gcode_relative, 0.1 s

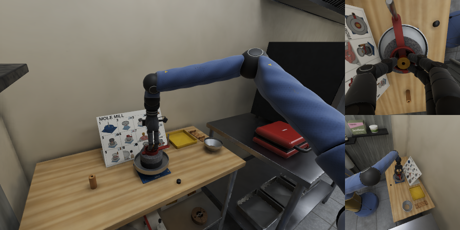R 833 -16 168, 0 1 -100, -98 22 0, 24, tips 0 -23 177, 15 23 178, -15 23 179. Base. Camera 146 287 666, 78 -49 -39, -51 -86 5

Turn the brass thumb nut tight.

G91 G1 X0.0 Y0.0 Z0.0 A-0.1 B-0.1 C-10.4 S8.3
M100 (index) 0.0 1.0 -0.6
M100 (middle) 0.0 1.1 -0.7
